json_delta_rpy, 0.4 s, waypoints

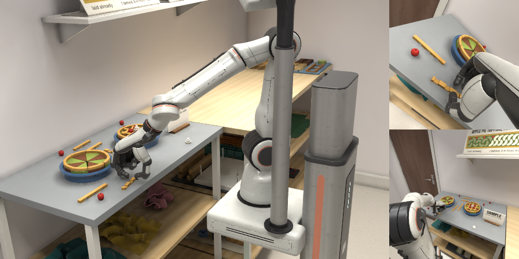R 429 245 868, -1 -1 -100, 99 15 -1, 8, tips 24 46 154, 25 88 156, 9 61 105, -14 57 94, -30 55 84. Base. Camera -468 1327 1564, 48 -80 -35, -86 -50 -4

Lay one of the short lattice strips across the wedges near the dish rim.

{"arm": {"position": {"x": -0.4, "y": -0.3, "z": -12.5}, "rotation": {"roll": 0.1, "pitch": -0.1, "yaw": 0.4}, "thumb": {"thumb_x": -0.2, "thumb_y": -0.2, "thumb_z": 0.3}, "index": {"index_x": 0.0, "index_y": 0.0, "index_z": 1.0}, "middle": {"middle_x": 0.5, "middle_y": 0.4, "middle_z": 0.5}, "ring": {"ring_x": 0.1, "ring_y": 0.0, "ring_z": 0.5}, "little": {"little_x": -0.1, "little_y": 0.1, "little_z": 0.3}}, "base": {"forward": -0.1, "left": 0.0, "turn_left": 0.0}}
